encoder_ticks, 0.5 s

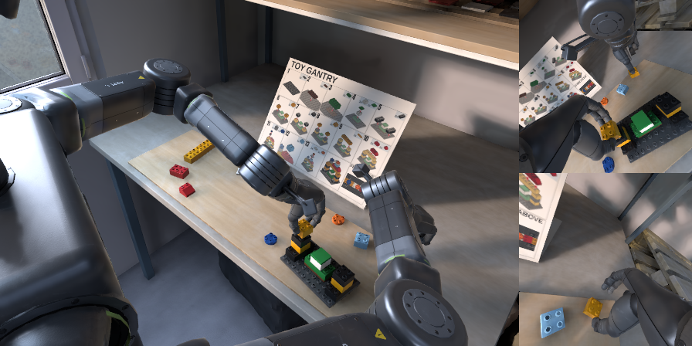R joints 71 11 -84 58 37 -64 70, 647 -67 60, 1 1 -100, 98 -21 1, 53, tips 15 13 125, 24 81 125, 6 81 125, -9 40 65, -22 40 59. L joints 80 29 -99 111 39 -81 93, 464 62 107, -1 0 -100, -100 -6 1, 26, tips 15 -24 124, 24 -65 125, 6 -66 125, -10 -42 56, -22 -42 51. Torso joints 352. Base. Camera 73 -343 705, 43 64 -63, 83 -56 0
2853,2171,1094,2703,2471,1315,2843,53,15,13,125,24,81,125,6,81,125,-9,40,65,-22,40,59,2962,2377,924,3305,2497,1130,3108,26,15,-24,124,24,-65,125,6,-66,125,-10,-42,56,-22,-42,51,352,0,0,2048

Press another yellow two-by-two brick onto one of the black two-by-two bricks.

2853,2171,1094,2703,2471,1315,2843,54,15,13,125,24,82,125,6,81,125,-9,40,66,-21,40,58,2957,2378,922,3304,2489,1136,3109,12,16,-48,117,22,-54,122,6,-55,121,-10,-43,56,-22,-42,51,352,0,0,2048
